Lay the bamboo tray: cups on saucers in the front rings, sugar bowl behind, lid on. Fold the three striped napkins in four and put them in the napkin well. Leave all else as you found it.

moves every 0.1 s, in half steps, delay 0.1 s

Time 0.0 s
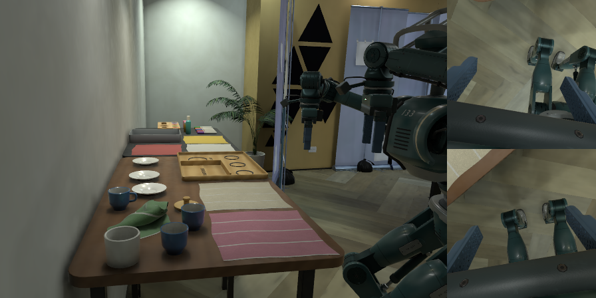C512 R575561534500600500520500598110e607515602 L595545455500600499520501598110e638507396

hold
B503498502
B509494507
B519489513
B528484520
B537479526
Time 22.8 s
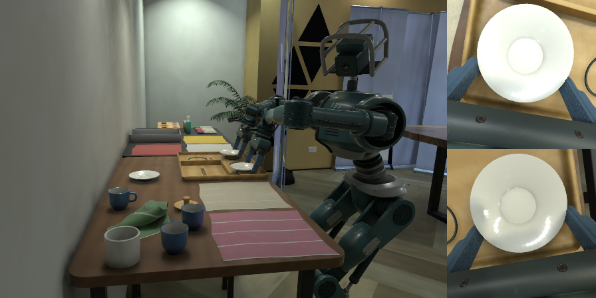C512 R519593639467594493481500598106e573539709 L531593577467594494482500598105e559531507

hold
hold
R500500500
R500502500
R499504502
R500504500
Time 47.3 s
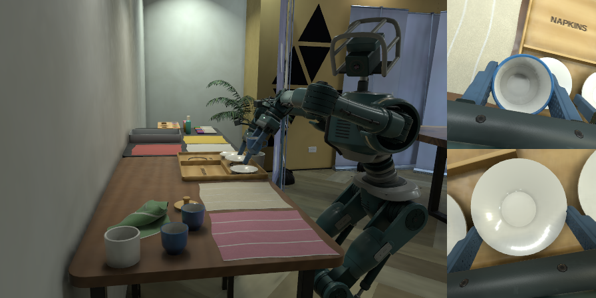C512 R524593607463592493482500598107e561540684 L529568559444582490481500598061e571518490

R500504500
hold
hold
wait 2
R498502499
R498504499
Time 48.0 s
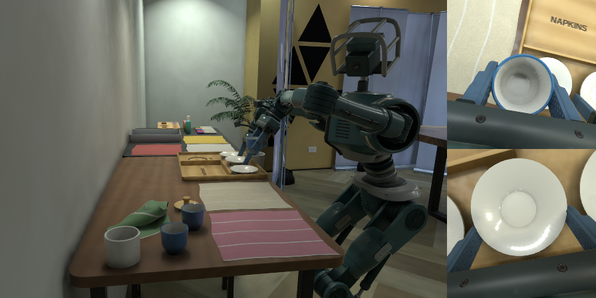C512 R524594607462592493482500598107e561541684 L529568559444582490481500598061e571518490

R498506499
R500506500
R500506500
R500504500
R500504500
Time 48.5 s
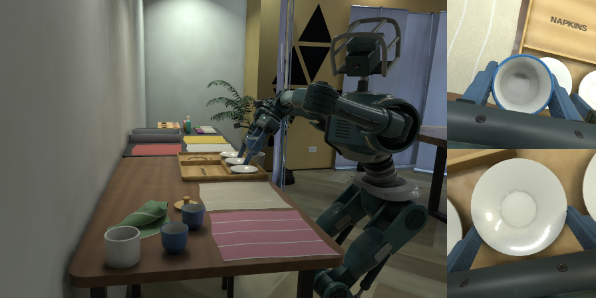C512 R523596607462592493482500598107e561541684 L529568559444582490481500598061e571518490

R500504500
R500500500
hold
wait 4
R500500500500500500510
hold
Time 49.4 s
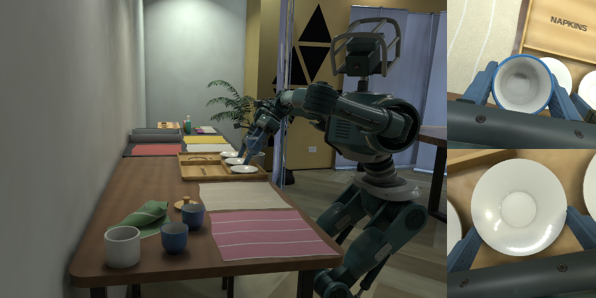C512 R523596607462592493482500598107e561541684 L529568559444582490481500598061e571518490

hold
hold
R504498500
R511498502
R513496501499500497500
R511492502
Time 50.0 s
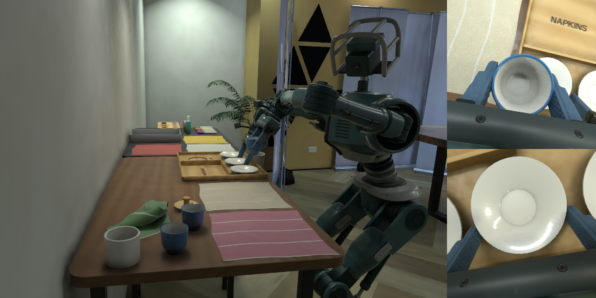C512 R524596607462592493482500598110e561541685 L529568559444582490481500598061e571518490

R506482501
R504472500
R503460499
R502452501
R500450500
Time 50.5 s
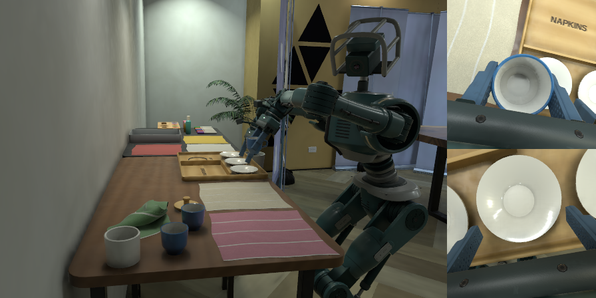C512 R526590607464593493482500598110e562539685 L529568559444582490481500598061e571518490

R499454502
R492462502 L500502504
R484470504 L500504512
R473474510 L500510519
R460474516501500498500 L501512526
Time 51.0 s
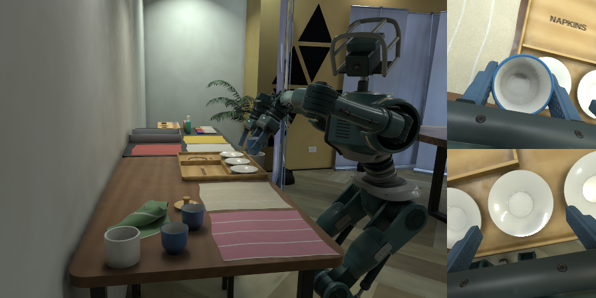C512 R525578608464593493482500598110e562535685 L529568560444582490481500598061e570518491

R449478519 L499516532
R444478520499500497500 L501518538
R441480521 L500518539
R441482521501500498500 L501518538
R446484521 L500518535
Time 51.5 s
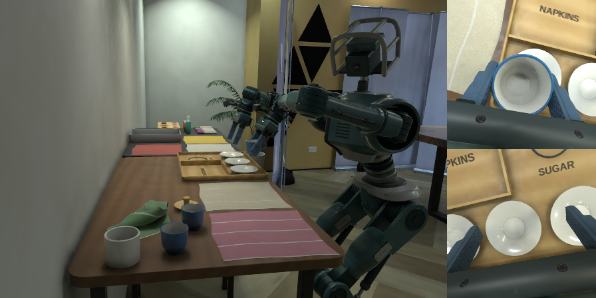C512 R511572613465594493482501598110e561534684 L529572569444582489481500598061e567520500

R451486520501500498500 L501516533
R461490514 L501510526
R472492509 L500508519
R485494505500500500500
hold
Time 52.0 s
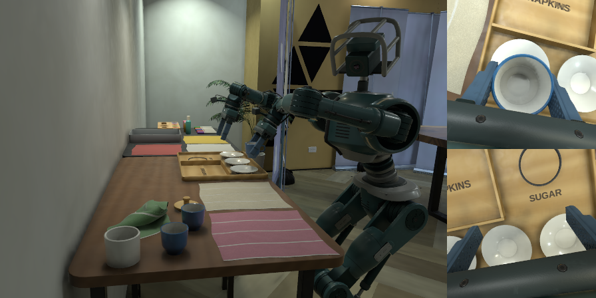C512 R499569617467594494481500598110e559533682 L529576576444582490481500598061e565522508

hold
hold
L496504500
L491510499
L487516499
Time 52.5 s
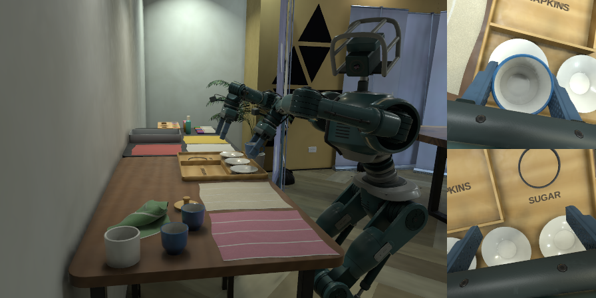C512 R499569617467594494481500598110e559533681 L528577577444582490481500598061e564523508

L485520498497502501500
L483522497
L480520498500500500500
L480522498
L485522498
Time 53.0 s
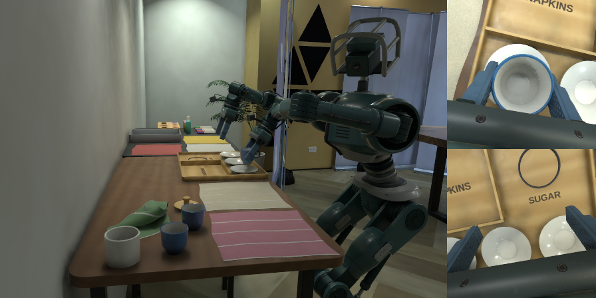C512 R499569617467594494481500598110e559533681 L524582576444582489482501598061e564525508

L489518498
L492514498
L496514500
L500512500
L502510501
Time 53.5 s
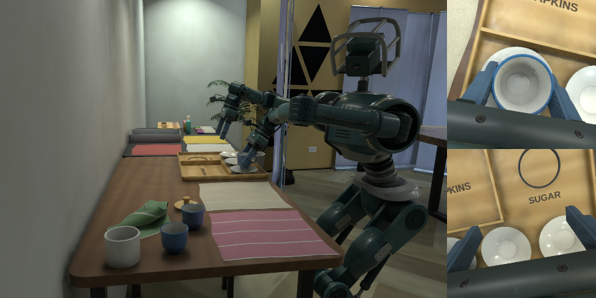C512 R499569617467594494481500598110e559533681 L522587576444582489482500598061e563528509

L502506501
L500504500
hold
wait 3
L500502500
L500504500
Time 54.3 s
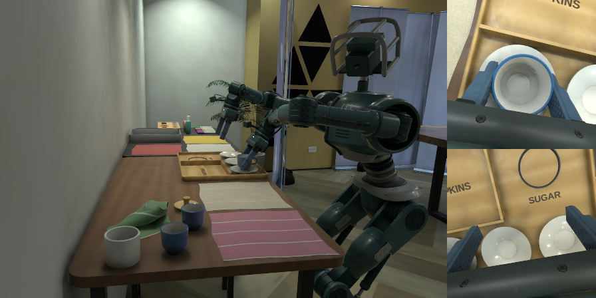C512 R499569617467594494481500598110e559533681 L522589576444582489482500598061e563529509

L500506500
L500504500
L500504500
L500506500
L500506500
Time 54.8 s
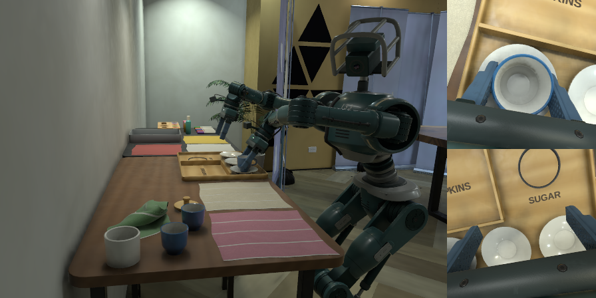C512 R499569617467594494481500598110e559533681 L522590576444582489482500598061e563529509

L500504500
L500504500
L500506500
L500500500
hold
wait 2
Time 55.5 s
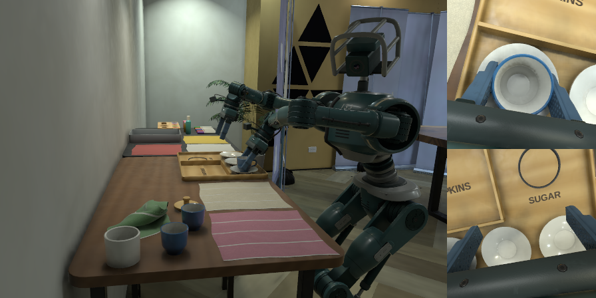C512 R499569617467594494481500598110e559533681 L522591576444582489482500598061e563530509

hold
hold
L500500500500500500530
hold
hold
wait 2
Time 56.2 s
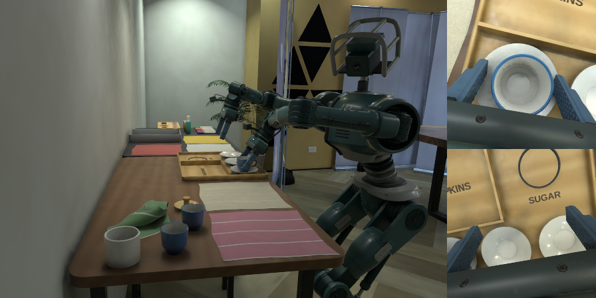C512 R499569617467594494481500598110e559533681 L522591576444582489482500598089e563530509

hold
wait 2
R500500500500500500480 L506488501500500500504
L511476502
L512466503
L515460502
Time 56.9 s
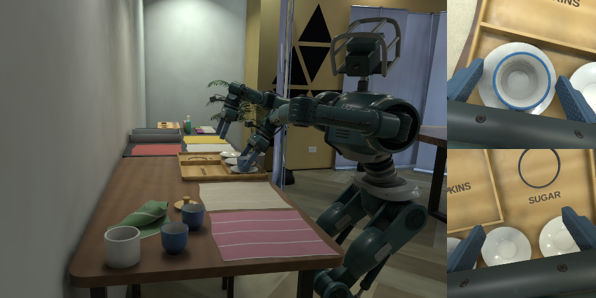C512 R499569617467594494481500598096e559533681 L523587576444582489482500598095e563528509

L517458503
L515458502
R500500496500498500500 L512464503
R502502492500496500500 L509472501500498500500
R505502484500492500500 L503478495
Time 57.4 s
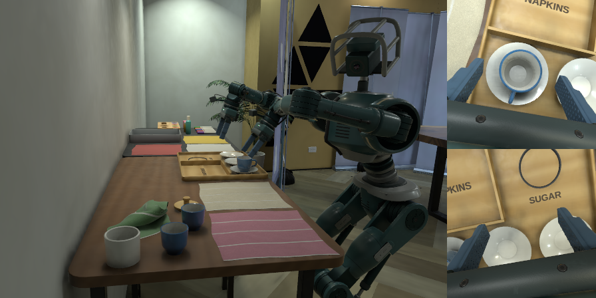C512 R499569616467594493480500598090e559533681 L527577577443582489482500598095e564522508

R506504478500488500500 L498484485501496498500
R507504472500484500500 L495488469502492497500
R509506466500482500500 L492488455503488495500
R511506462500480500500 L490488443504486493500
R511508458500478500500 L489490433503484490500
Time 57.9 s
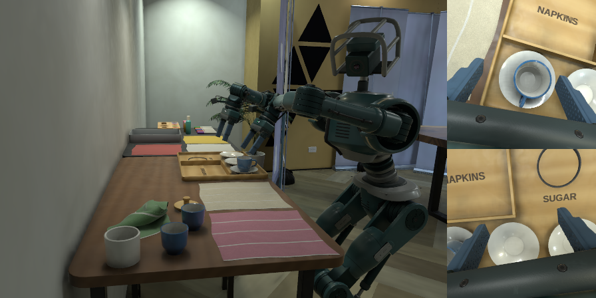C512 R501570609468594489468500595090e557533679 L526573569447584487475499597095e566520503

R513508454500476500500 L488492423503482490500
R513508454500476500500 L487492420503482490500
R514508453500474500500 L486492415503480490500
R514508453499474502500 L485492412505480491500
R513508454499476502500 L486494410506478490500
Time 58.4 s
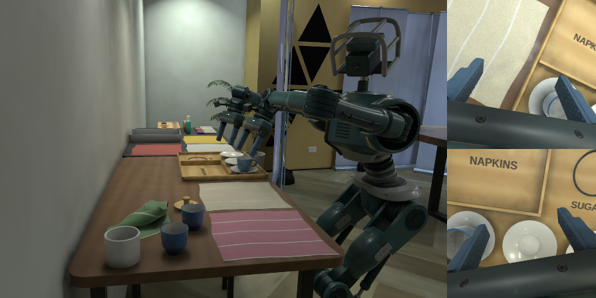C512 R505572597471594482447500585090e554534674 L523570548457588482458499591095e571521489

R512508456500476500500 L487496413504480489500
R511508458500478500500 L487496420503480490500
R512506461500480500500 L488496426502482492500
R510504467500482500500 L490494431502484492500
R509504473498484499500 L492496444504486493500
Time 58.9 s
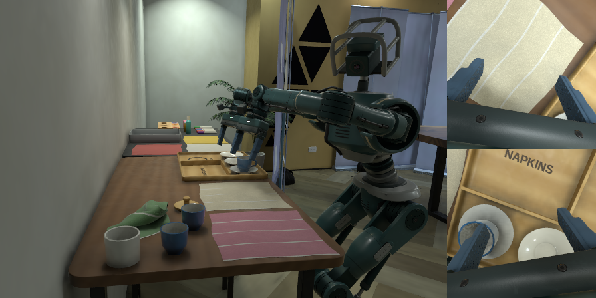C512 R508574586475594476431500572090e550535668 L519569526468592479443499582095e577522476

R506504478498488499500 L493498456503490495500
R505504484500490500500 L495498469500492496500
R502502492 L496498484
R501500498 L499498495
hold
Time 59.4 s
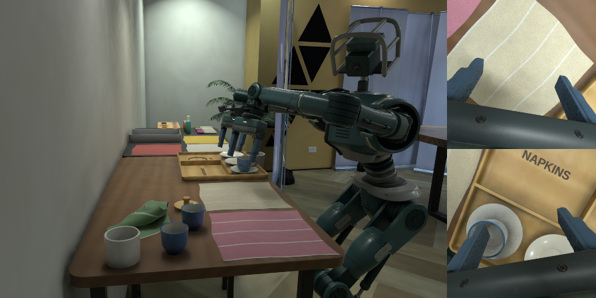C512 R510575581478594474424500565090e548536666 L518569517474594478437500577095e580523472

hold
hold
B501502501
B503505502
B505509503
B507513504
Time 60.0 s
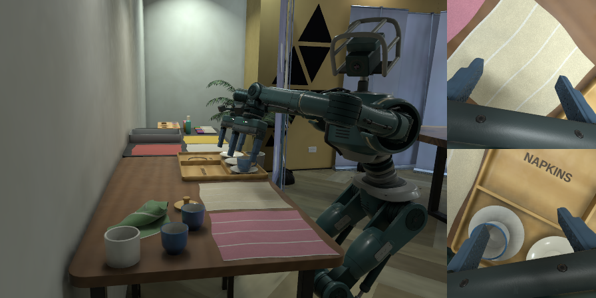C512 R509575580478594474424500565090e548536664 L517568515474594478436500577095e580523470

B509517506
B510520507
B512524508
B514527509
B515529511
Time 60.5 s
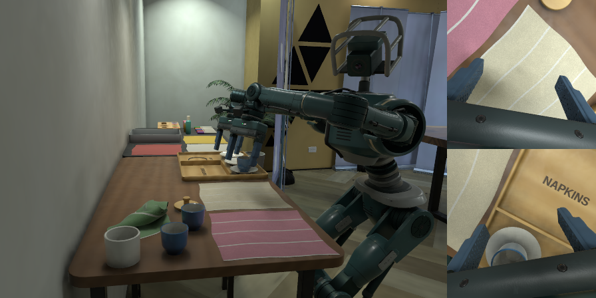C512 R506575565478594473423500563090e543536652 L516568501474594477435500576095e580523459

B516531512
B517534512
B518535512
B519537513
B520538514
